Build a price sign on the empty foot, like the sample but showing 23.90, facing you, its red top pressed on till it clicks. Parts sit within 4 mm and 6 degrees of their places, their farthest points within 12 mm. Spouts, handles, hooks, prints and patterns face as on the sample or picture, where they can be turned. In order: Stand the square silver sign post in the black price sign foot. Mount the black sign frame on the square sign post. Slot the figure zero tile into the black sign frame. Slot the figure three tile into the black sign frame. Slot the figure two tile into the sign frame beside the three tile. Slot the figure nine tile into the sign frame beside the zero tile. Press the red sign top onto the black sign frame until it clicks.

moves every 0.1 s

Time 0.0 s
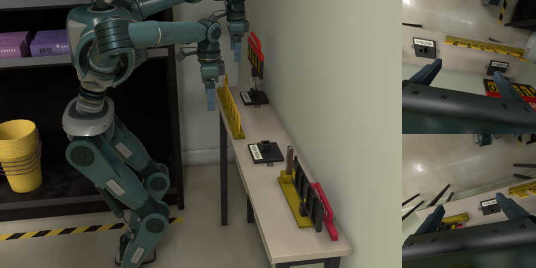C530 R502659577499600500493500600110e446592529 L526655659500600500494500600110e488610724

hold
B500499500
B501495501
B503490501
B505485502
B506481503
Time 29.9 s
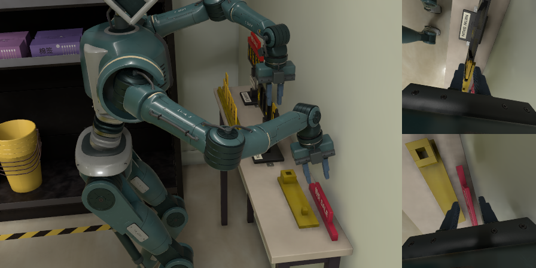C530 R579703535523597503597477508041e510643483 L551665584501600501599499512020e511604647

L480485538500514500500
L475493546500526501500
L475499546500536501500
L477503547500542501500
L479506547501543500500
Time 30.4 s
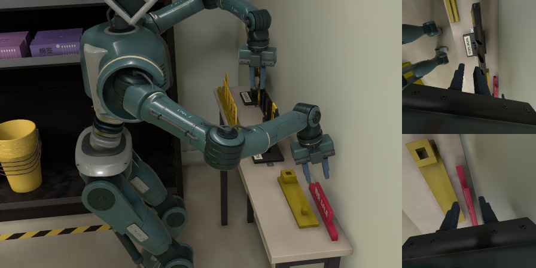C530 R579703535523597503597476508041e510643483 L539662605501600500593499463020e505602673

L483510549501544500500
L487514548501544501500
L490517548501543501500
L492519548501543501500e477515537
L493519548501543500500
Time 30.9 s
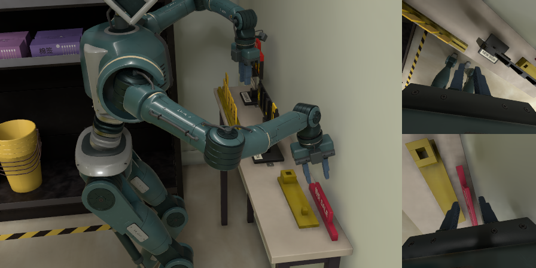C530 R579703535523597503597477508041e510643483 L532669631500600500540500408020e494610696

L494519547501544500500
L493519548501544500500
L493519548501543500500
L493519548501544500500
L494519548501544501500
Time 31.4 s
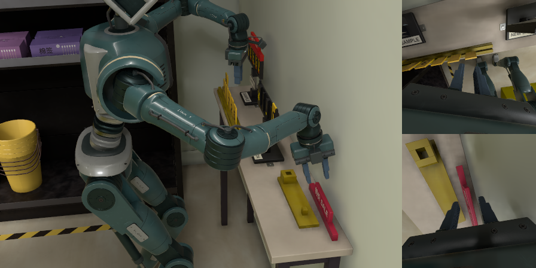C530 R579703535523597503597476508041e510643483 L528679656501600500463500407020e477619712

L494519547500543501500e468510519
L494519548500544500500
L493518547501544499500
R500500500 L493519548501542500500
L493520549501537501500
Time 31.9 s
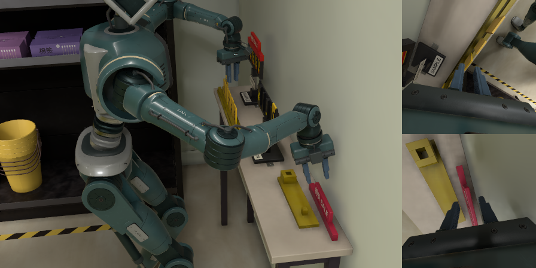C530 R579703535523597503597476508041e510643483 L525688678501600500412501453020e460625720

L493519547501530500500
L494515538500518500500
L497510527500508500500
L499505514
hold
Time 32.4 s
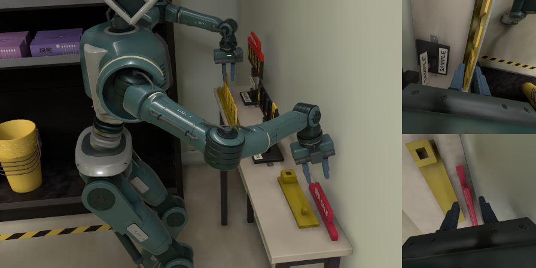C530 R579703535523597503597477508041e510643483 L522696698500600500401500488020e451628722

L500500500
hold
L499501499
L497509498
L495517498
L496520499
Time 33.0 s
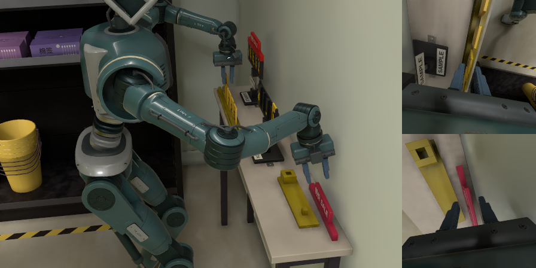C530 R579703535523597503597476508041e510643483 L520699697500600500401500488020e451629722

L499517500
L500511500
hold
hold
L500500500500500500479
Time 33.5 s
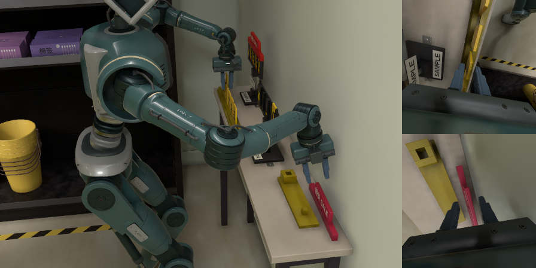C530 R579703535523597503597476508041e510643483 L520704697500600500401500488020e451630722

hold
hold
hold
hold
hold
L500486499
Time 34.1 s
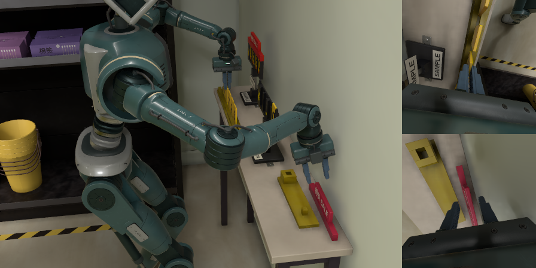C530 R579703535523597503597476508041e510643483 L520704697500600500401500488004e451630722

L500471499500499500500
L500457498500493500500e494490500
L501450496500485500500e497488500
L503450487499472500500e503488499
L505458476499462500500
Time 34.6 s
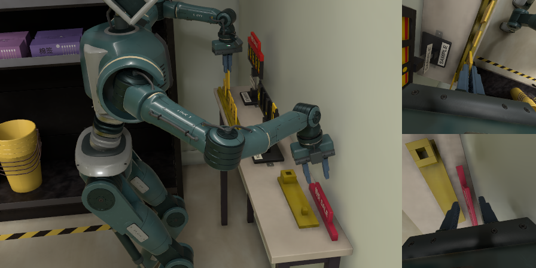C530 R579703535523597503597477508041e510643483 L521683695501600500406501466004e450625722

L508468467499457500500
L510476461499455500500
L511481458499455500500
L511482456500455500500e532484487
L510483457500456500500e531482485
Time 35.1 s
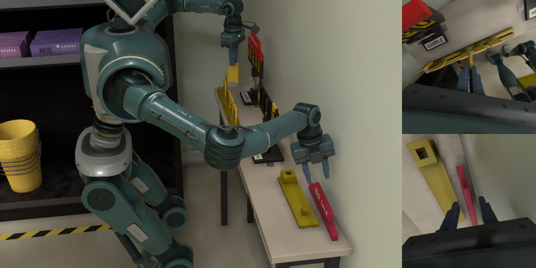C530 R579703535523597503597476508041e510643483 L526670675501600500458500409004e464619718

L510483457499455500500
L510483458499455500500
L511482458499455500500
L511482457499455499500
L511482456499455499500e527478473
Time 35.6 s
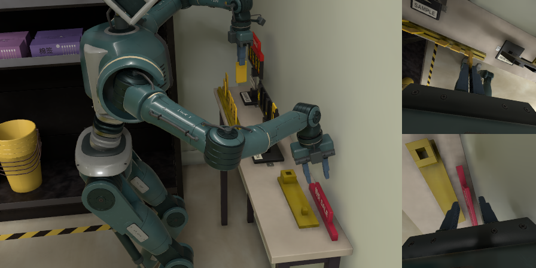C530 R579703535523597503597477508041e510643483 L532661653501600500536500407004e480610708

L510482457500455500500
L510482458500455500500
L510482458499455500500
L510482458499456499500
L510482456500456500500
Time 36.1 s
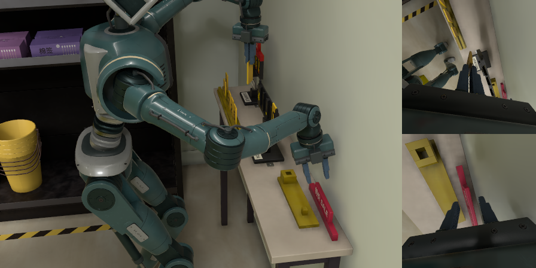C530 R579703535523597503597476508041e510643483 L538651631501600501593500462004e493599691

L511482455500458500500
L515486455499467500500
L518491458499478499500
L519501468500490500500
L517507480500497500500
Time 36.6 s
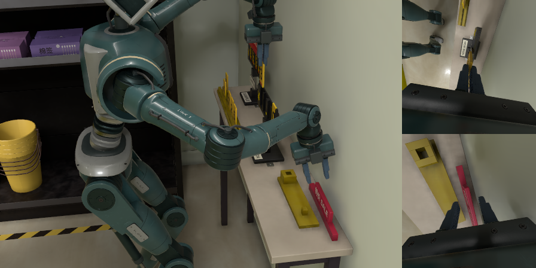C530 R579703535523597503597476508041e510643483 L546645609500600502599500511004e502593670

L511507491
hold
hold
hold
L500507501500499500500
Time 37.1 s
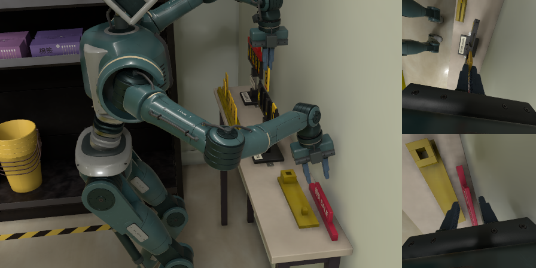C530 R579703535523597503597476508041e510643483 L549647607500600502599500512004e504595667

L500514501499499500500
L500516501
L500514500
L500518500e501503501
L500524501e503506501
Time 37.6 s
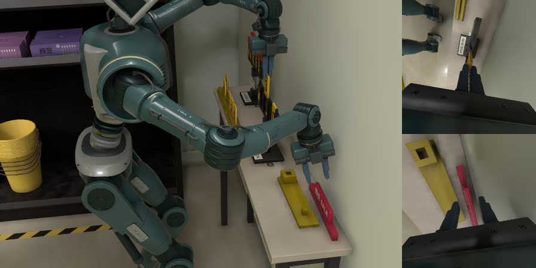C530 R579703535523597503597476508041e510643483 L549655607500600501599500512004e505597668

L500527501
L500528501
L500526500
L501520500
L500512500
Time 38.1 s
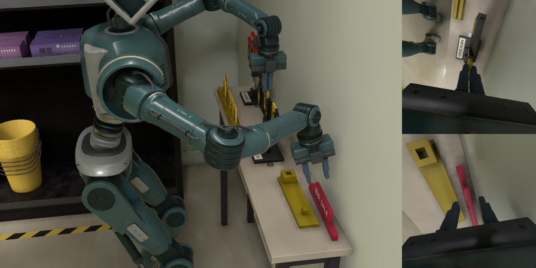C530 R579703535523597503597476508041e510643483 L549668607500600501599500512004e507603669

hold
hold
hold
L500500500500500500510
L500500500500500500509
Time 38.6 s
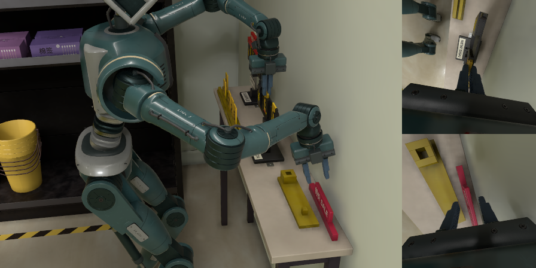C530 R579703535523597503597477508041e510643483 L549670607500600501599500512009e507603669

hold
hold
L500497501500500500507
L499487505
L496478510
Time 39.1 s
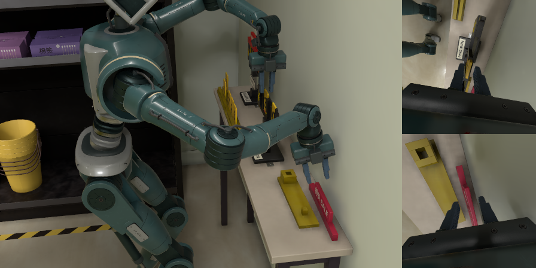C530 R579703535523597503597477508041e510643483 L548666609500600501599500512020e506602670

L483479521
L471487532
L466500540
L469511544
L477523545
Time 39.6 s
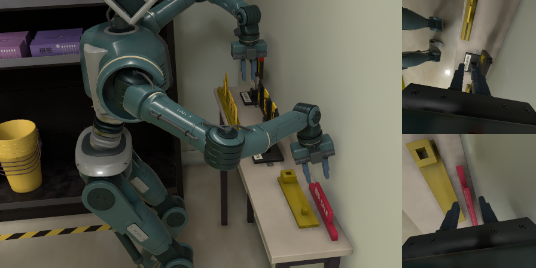C530 R579703535523597503597476508041e510643483 L535663624501600500599499512020e496599688

L485530545500501500500
L489534545
L490535545
L491535545e475518528
L491535545
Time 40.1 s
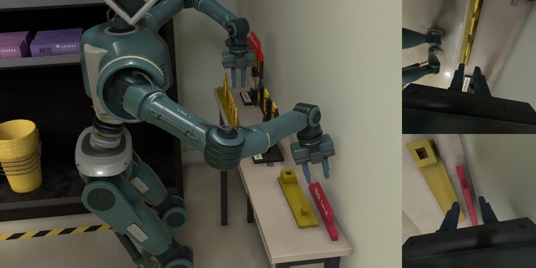C530 R579703535523597503597477508041e510643483 L528682650501600500599499512020e483609706

L491534544
L491532541
L493526533
L496518523
R500500500 L498509512
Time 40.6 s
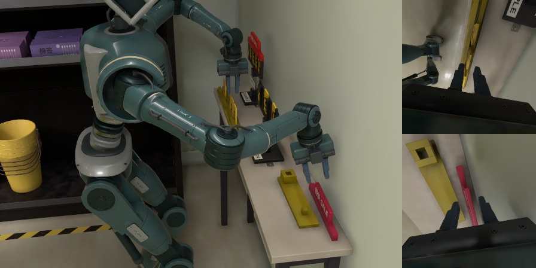C530 R579703535523597503597476508041e510643483 L524696667501600500599499512020e471618715

L499503504
hold
hold
L500509500500500501500
L500518499500500502500
L500521500
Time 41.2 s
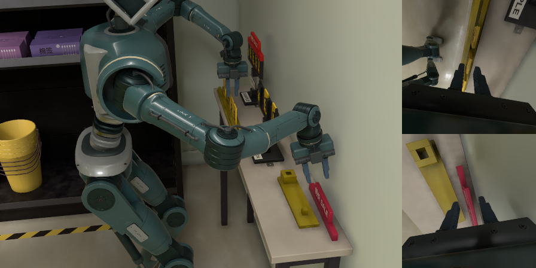C530 R579703535523597503597476508041e510643483 L524700667499600500599501511020e471620715

L500517500e506502497
R500500500 L500510500
hold
hold
L500500500500500500479
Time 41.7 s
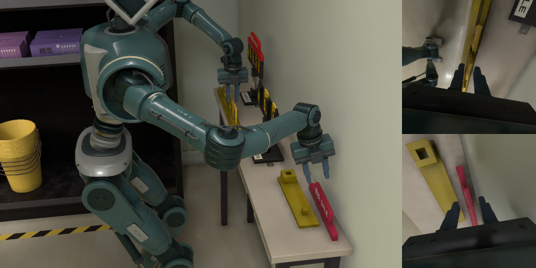C530 R579703535523597503597476508041e510643483 L524704667499600500599501512020e473620714

hold
hold
hold
hold
hold
L499488500
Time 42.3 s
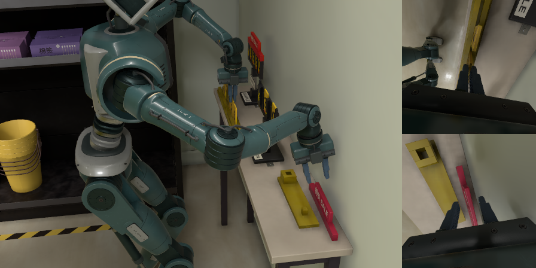C530 R579703535523597503597477508041e510643483 L524704667499600500599501512004e473620714

L499474500
L500458499
L501451497
L504448490
L506451481e508478491
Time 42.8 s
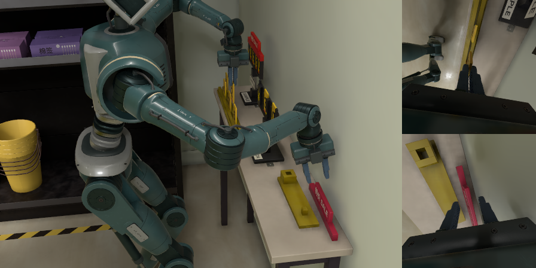C530 R579703535523597503597476508041e510643483 L524684666499600500599501512004e469614715

L510456471e519475483
L513462464
L515465460
L516467459500500499500
L516467458
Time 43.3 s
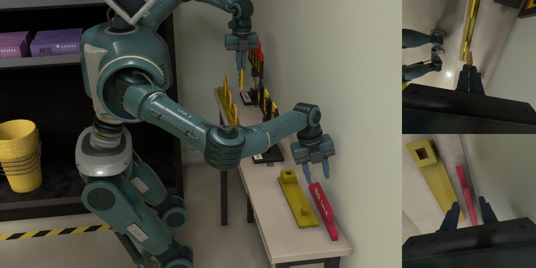C530 R579703535523597503597477508041e511643483 L531663648499600501599501512004e482602704

L515467458
L515467459
L516468460
L518475461501500500500
L520483464
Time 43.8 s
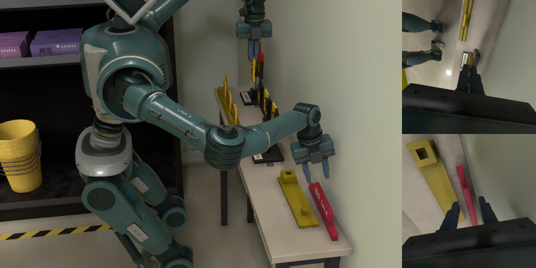C530 R579703535523597503597476508041e511643483 L540647627499600501599500512004e494593685

L520496473e514495469
L518504483
L511506492
hold
hold
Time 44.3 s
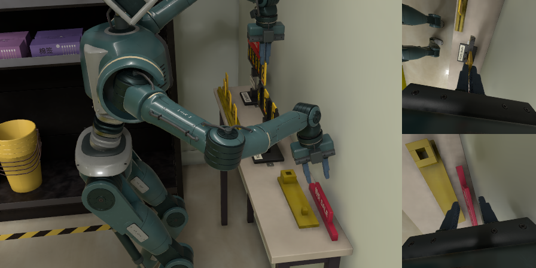C530 R579703535523597503597477508041e511643483 L547647618499600502599501512004e499593675

hold
L500507502499499499500
L500514502
L500516502
L500514501
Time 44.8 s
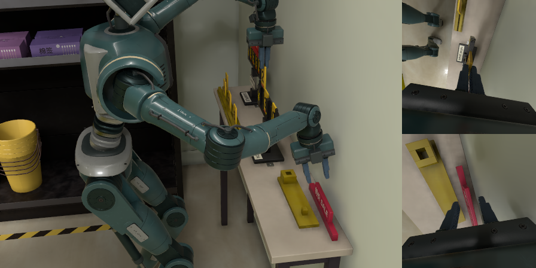C530 R579703535523597503597476508041e510643483 L547651619500600501599500512004e500594677

L500518500
L500524500
L500528501
L500529501
L500526500
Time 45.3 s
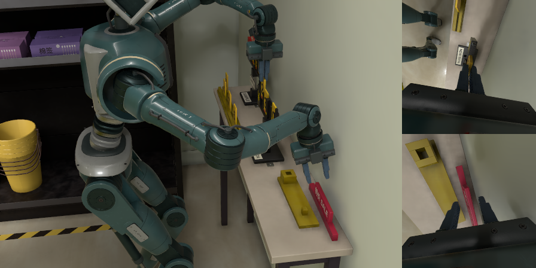C530 R579703535523597503597477508041e510643483 L547664619500600501599500512004e502599678

L500521500
L500512500
hold
hold
hold
L500499500500500500510
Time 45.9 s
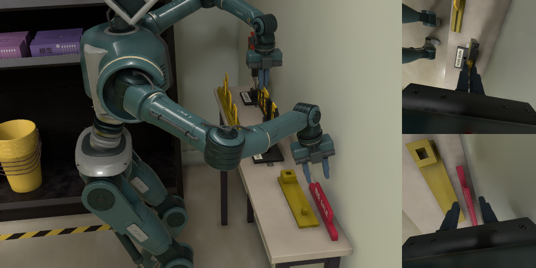C530 R579703535523597503597476508041e510643483 L547670619500600501599500512004e503602678

L500499500500500500509
hold
hold
L500494502500500500507
L499483507
